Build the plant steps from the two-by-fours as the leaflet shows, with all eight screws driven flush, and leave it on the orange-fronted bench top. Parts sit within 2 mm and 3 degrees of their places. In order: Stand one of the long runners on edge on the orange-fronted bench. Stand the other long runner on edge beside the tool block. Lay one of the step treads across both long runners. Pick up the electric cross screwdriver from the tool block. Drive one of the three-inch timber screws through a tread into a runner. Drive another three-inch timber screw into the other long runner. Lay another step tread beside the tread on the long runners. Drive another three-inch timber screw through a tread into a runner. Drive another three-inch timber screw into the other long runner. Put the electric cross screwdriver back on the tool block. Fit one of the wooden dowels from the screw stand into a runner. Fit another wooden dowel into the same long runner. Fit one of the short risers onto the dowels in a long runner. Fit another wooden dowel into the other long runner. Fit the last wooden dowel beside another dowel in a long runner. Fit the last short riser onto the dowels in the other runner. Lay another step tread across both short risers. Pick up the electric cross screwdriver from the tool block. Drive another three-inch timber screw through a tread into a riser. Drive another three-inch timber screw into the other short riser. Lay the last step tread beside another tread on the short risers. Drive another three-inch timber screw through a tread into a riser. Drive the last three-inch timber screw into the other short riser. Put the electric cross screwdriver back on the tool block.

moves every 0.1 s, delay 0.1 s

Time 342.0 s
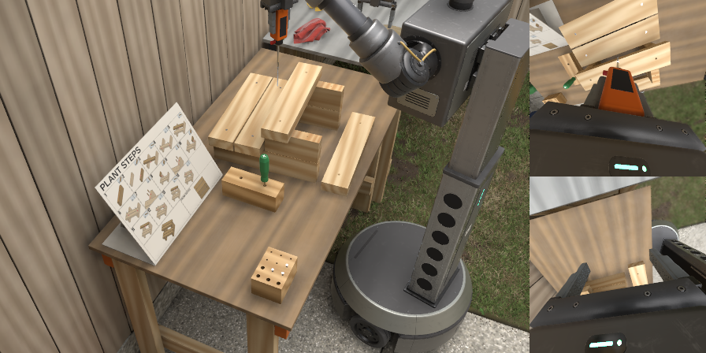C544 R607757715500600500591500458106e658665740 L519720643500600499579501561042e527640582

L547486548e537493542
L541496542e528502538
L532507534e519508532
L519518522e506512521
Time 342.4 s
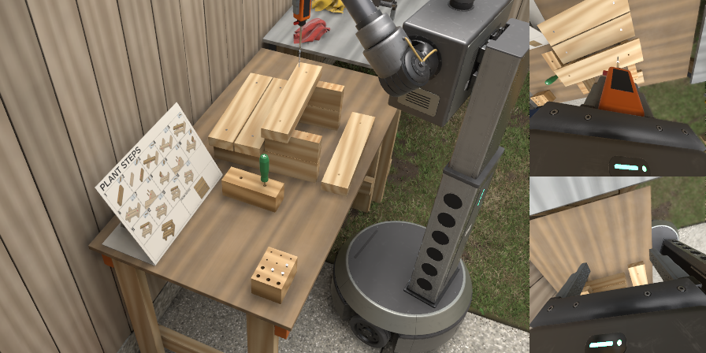C544 R607757715500600500591500458106e658665740 L537715662500600499579501561042e541637598

L509522511e497513511
L503516502e493509503
L501507499e496504499
hold
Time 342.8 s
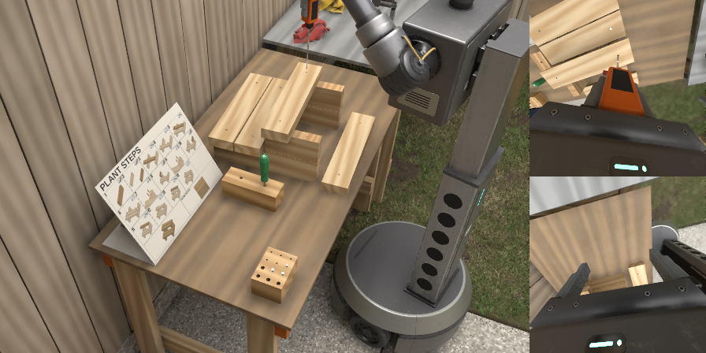C544 R607757715500600500591500458106e658665740 L543722668500600499579501561042e542642605

hold
hold
L500499500500500500500
L499500499
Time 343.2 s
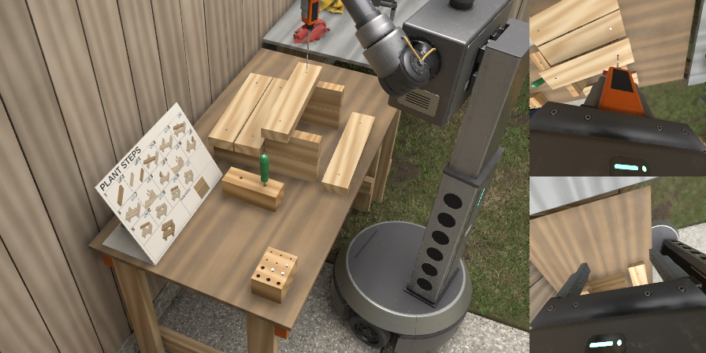C544 R607757715500600500591500458106e658665740 L543722668500600499579500561042e542642605

L499507500
L499516501
L500522501
L500523501
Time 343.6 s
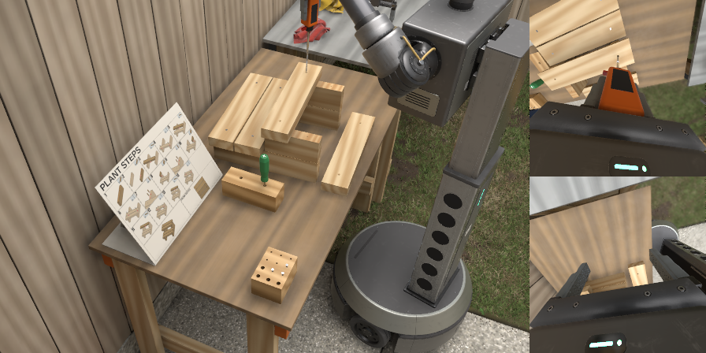C544 R607756715500600500591500458106e658665740 L542725668500600499579500561042e540644605

L500520500
L500516499
L500511499
L500506499
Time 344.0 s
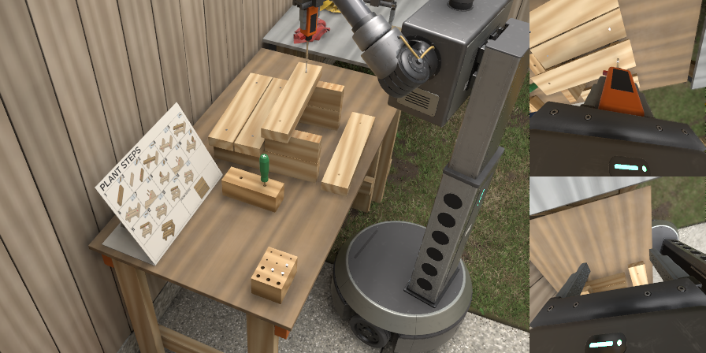C544 R607757715500600500591500458106e658665740 L542734668500600499579500561042e537648607

L500503500
hold
L500502500
hold
